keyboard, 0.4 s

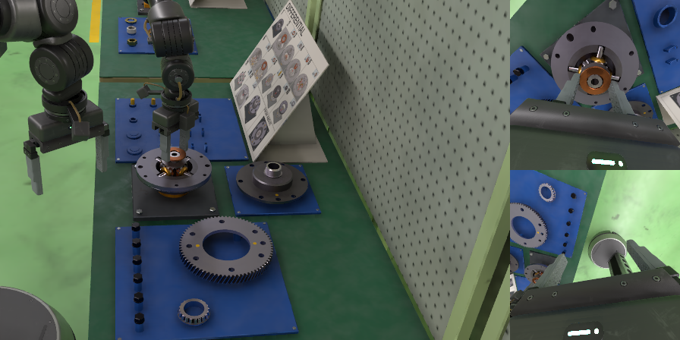R -254 675 967, 0 100 0, -75 0 -66, 110. L -113 872 1379, 0 100 0, 58 0 81, 54. Base. Camera 987, 5 55 83, 100 -9 0

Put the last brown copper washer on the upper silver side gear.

L> f9 x4
